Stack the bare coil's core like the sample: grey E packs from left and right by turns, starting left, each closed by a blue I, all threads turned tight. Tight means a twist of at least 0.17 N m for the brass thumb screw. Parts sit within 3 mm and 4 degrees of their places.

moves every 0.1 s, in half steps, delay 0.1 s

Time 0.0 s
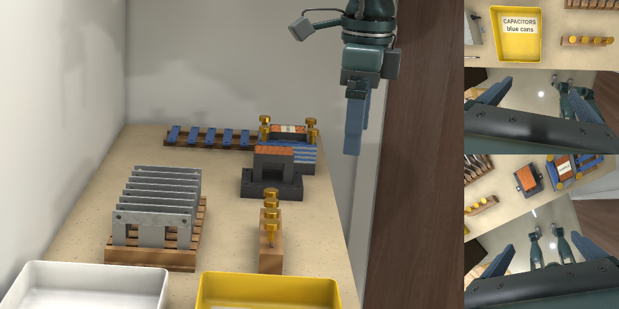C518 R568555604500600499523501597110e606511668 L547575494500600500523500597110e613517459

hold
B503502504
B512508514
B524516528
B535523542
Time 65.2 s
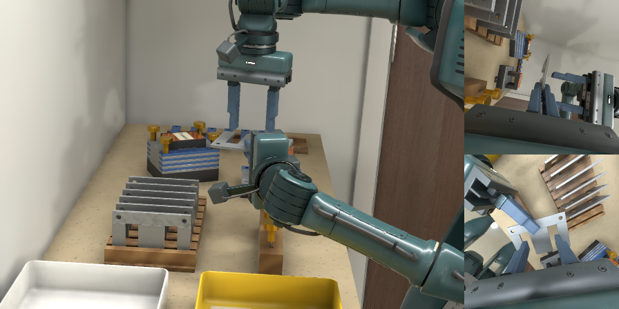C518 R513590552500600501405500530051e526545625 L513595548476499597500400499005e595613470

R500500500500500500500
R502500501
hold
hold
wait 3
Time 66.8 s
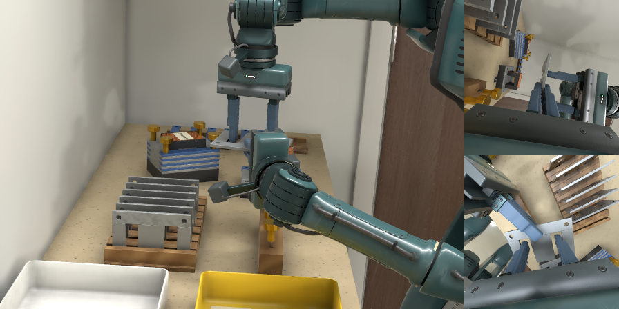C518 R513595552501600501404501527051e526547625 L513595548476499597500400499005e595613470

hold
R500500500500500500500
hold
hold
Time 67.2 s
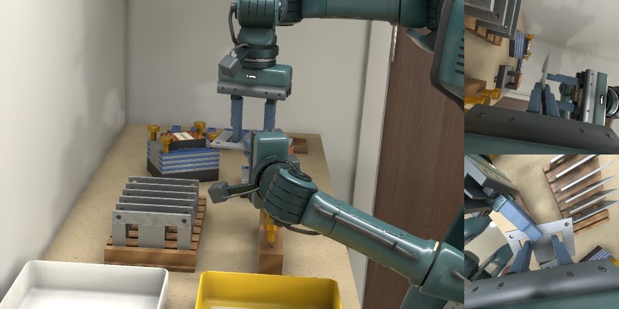C518 R513595552501600501404500527040e526547625 L513595548476499597500400499005e595613470

hold
L500500500500500500512
hold
hold
hold
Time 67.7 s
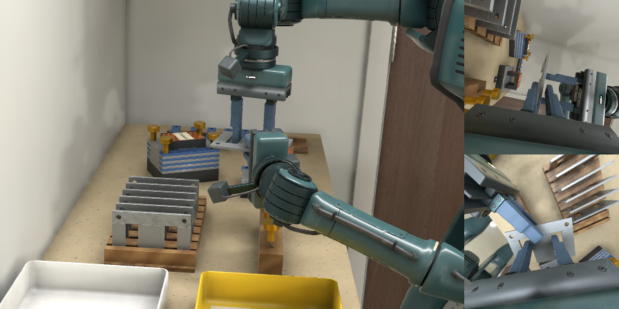C518 R513596552501600501404500527040e526547625 L513595548476499597500400499017e595613470

R501498503 L502500497
R503498506 L504500489
R504498514500502500500 L505500475497500501500
R507498525500506500500 L502502464492500502500
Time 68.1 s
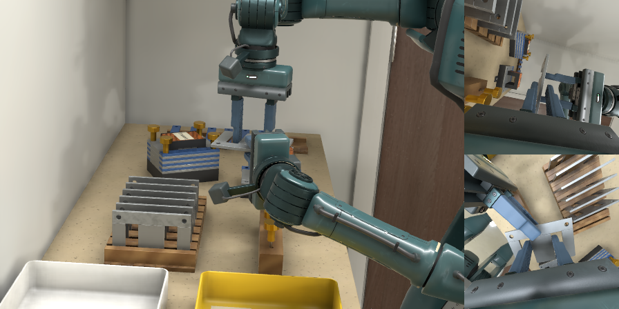C518 R514596553501600501404500527040e526548626 L514595546476500597500400500017e596613468

R510500540500516500500 L492502461479498504500
R512504553500530500500 L476502470465496505500
R512508564501548498500 L460504485449494508500
R511512573501566498500 L447504496437492510500
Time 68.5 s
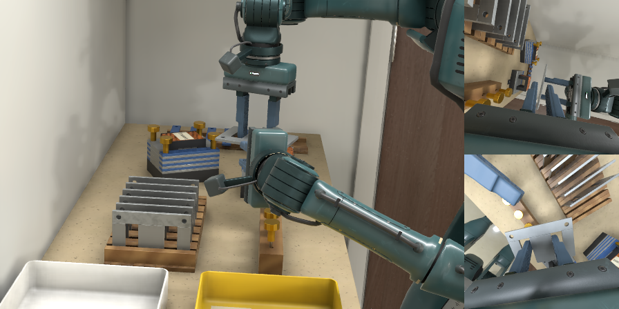C518 R516596562501600501410500543040e528548633 L510596540474518595503402519017e593609462

R511514578500578500500e538502575 L440504501430490511500
R512514580500586500500e544500576 L436508499428490510500
R515516584501590498500e550500574 L437514497428490510500
R513516583501592498500 L438524495428490510500
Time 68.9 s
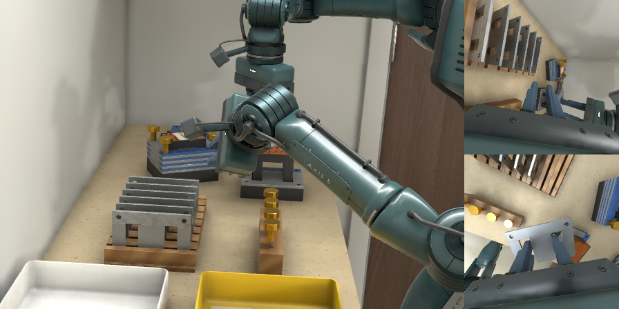C518 R518600579501600500450501586040e536549649 L497598539465560572507425565017e575595458

R511514582503592499500 L440528496429490512500
R513516583503592499500 L441530494429490512500
R513516583500590500500 L447528493432492510500
R513516583500592500500 L451524493440492509500
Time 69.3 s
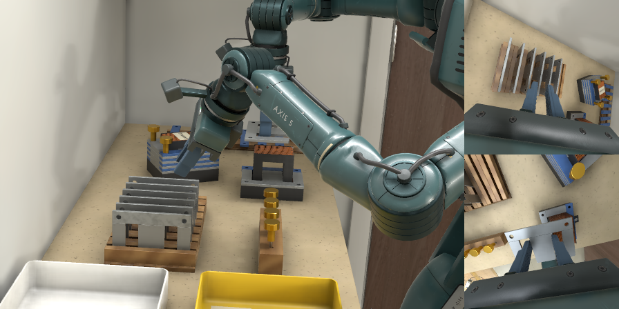C518 R521604597502600500515500599040e549550664 L485604539455584531506468595017e558583467

R511514582502592501500 L464518495454494508500
R511514582503592499500 L477512496469496506500
R511516582503592499500 L488506498483498502500
R511516582502592501500
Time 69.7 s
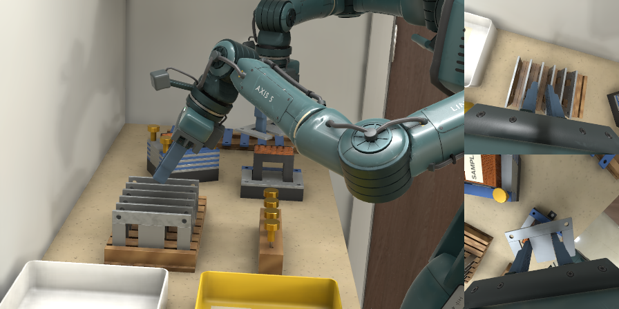C518 R523607614501600500574499567040e564549675 L477607537450587502502499600017e550576478

R512520576502584501500
R511528566502572501500
R507540552502558501500
R506550538500542500500
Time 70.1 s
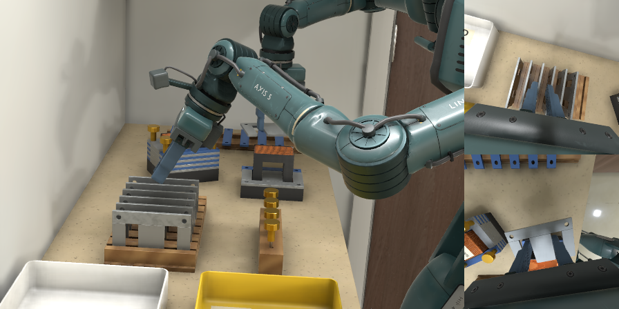C518 R526613630501600500599499514040e578546681 L477607538450587501502500600017e550575479

R505552524500526500500
R501548510
R501538503500502500500
R500526500
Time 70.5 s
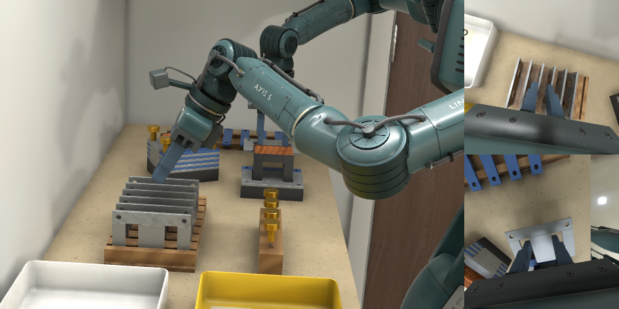C518 R526624634501600500600499498040e580546681 L477607538450587501502500600017e550575479

R501514498
hold
R500498500
hold
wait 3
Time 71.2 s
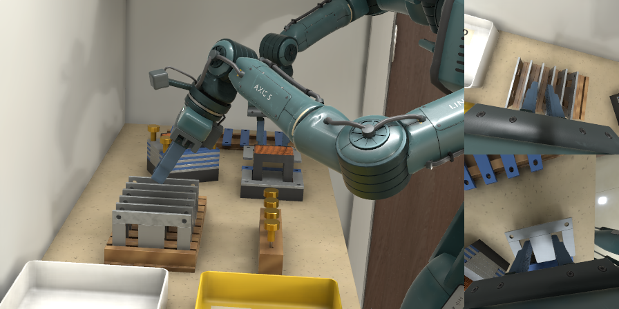C518 R526627634501600500600499498040e579547681 L477607538450587501502500600017e550575479

R500496500
hold
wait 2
R500500496
R500502491
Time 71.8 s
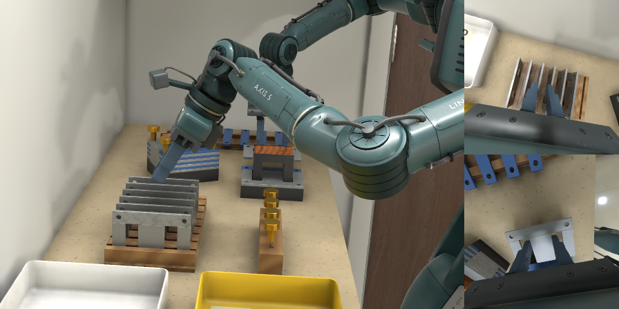C518 R526627634501600500600499498040e579547681 L477607538450587501502500600017e550575479

R500504484
R500506479
R500506475
R500504472
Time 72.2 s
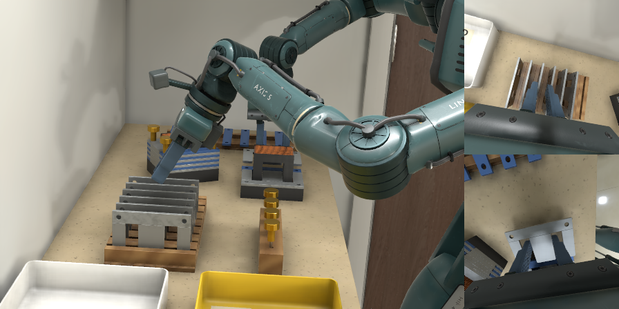C518 R526628630501600500600499498040e576549680 L477607538450587501502500600017e550575479

R500500472e479502493
R500498472
R499498469
R500500468
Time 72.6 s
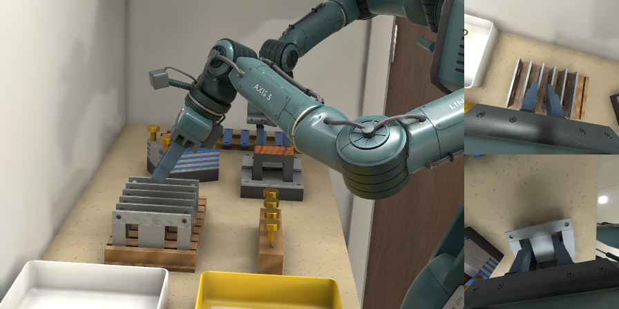C518 R526628624500600500600500498040e573549679 L477607538450587501502500600017e550575479

R499500469
R500500475
R500500484
R499500490
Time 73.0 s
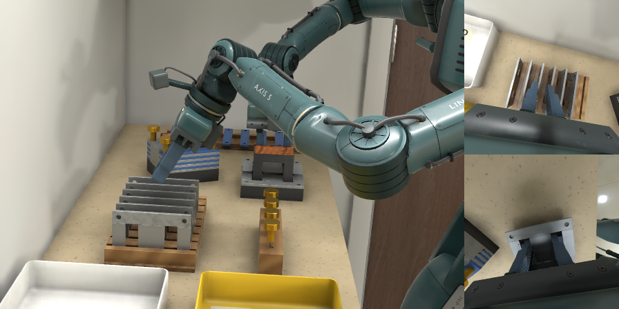C518 R526629619501600500600499498040e569552677 L477607538450587501502500600017e550575479

hold
hold
hold
R500498500500502500510
R500498500500502500508
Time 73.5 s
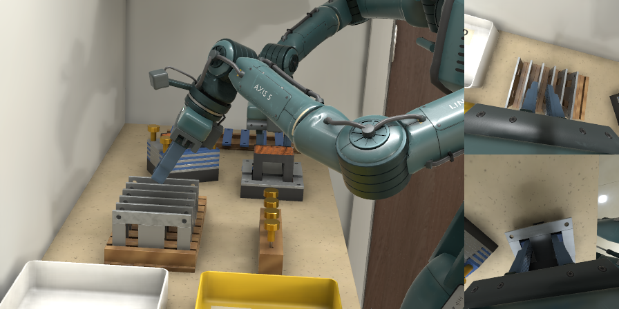C518 R526629618501600500600499497040e568552676 L477607538450587501502500600017e550575479

R500498500500500500500
hold
R500498500
R500494500
R502488505
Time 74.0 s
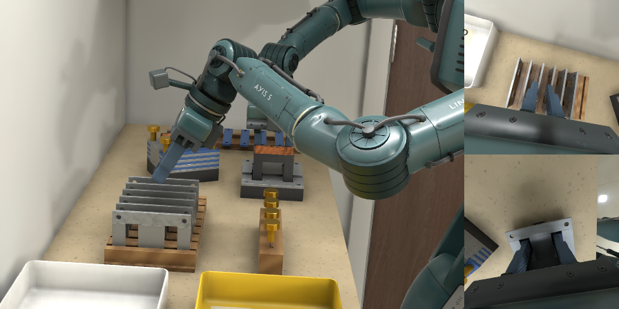C518 R526629618501600500600499497048e568552676 L477607538450587501502500600017e550575479

R501484514
R502486529502500501500
R501492547
R501500556
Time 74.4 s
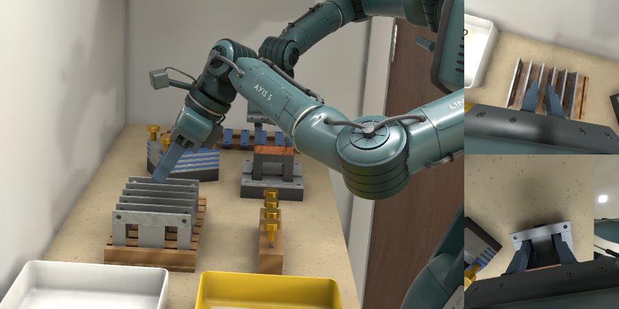C518 R526626621500600500600500497048e571550678 L477607538450587501502500600017e550575479

R502506554
R503512536
R501518514
R498516495
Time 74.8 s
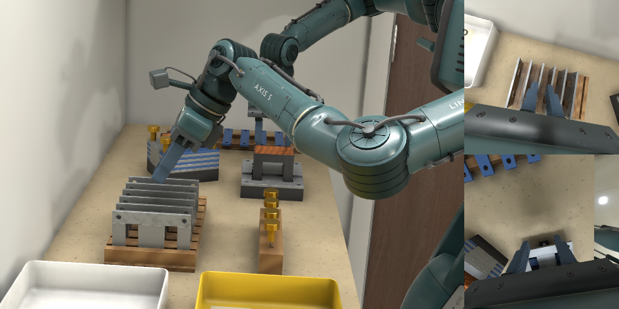C518 R526627631500600500600500497048e578548680 L477607538450587501502500600017e550575479

R500508484
R499502477
R500500472
R499500469
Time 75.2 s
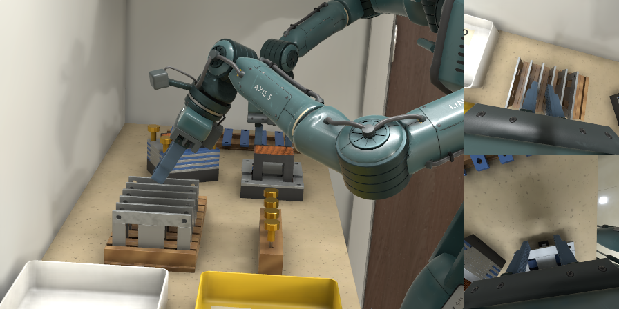C518 R526629629500600501600500497048e575549679 L477607538450587501502500600017e550575479

R500500472
R500500479
R500500488
R498500495
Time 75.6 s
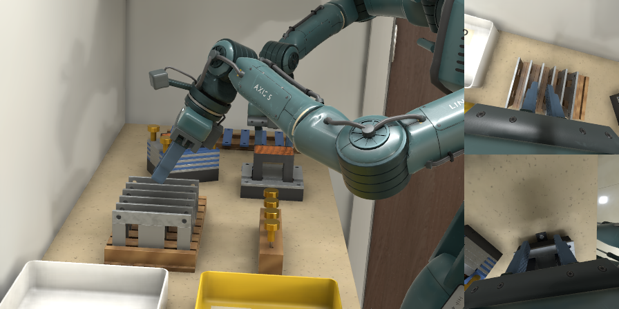C518 R526629623500600501600500497048e572551678 L477607538450587501502500600017e550575479

hold
hold
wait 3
R500502500
hold
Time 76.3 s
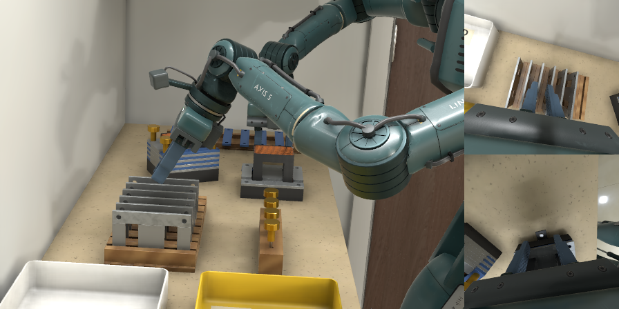C518 R526629623500600501600500497048e571551678 L477607538450587501502500600017e550575479

R502502501
hold
hold
R500492504499498502500
R501484507500494500500
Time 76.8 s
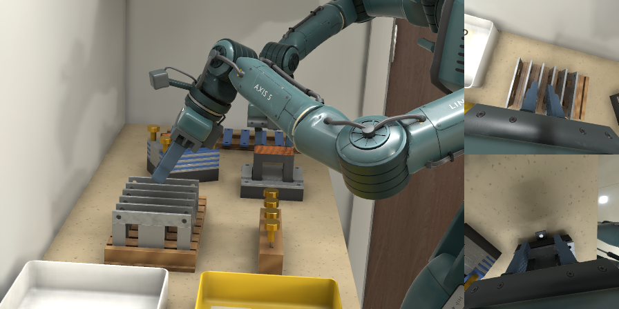C518 R526629623500600501600500497048e571551678 L477607538450587501502500600017e550575479

R500476516500482500500
R501474526500468500500
R503480536500446500500
R506488542500426500482
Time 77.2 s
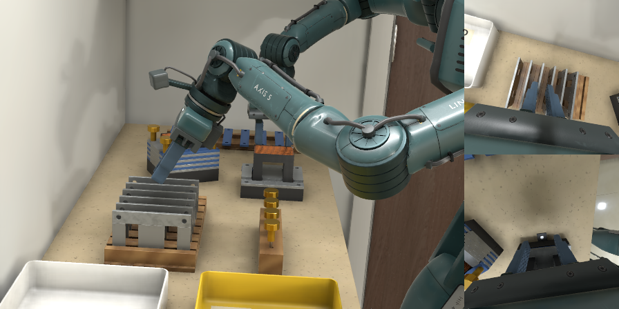C518 R526625626500600500599500510048e575549679 L477607538450587501502500600017e550575479

R506494547500412500500
R506498550500408500500
R505502551500406500500 L499500506
R506502550500404500500 L501502514
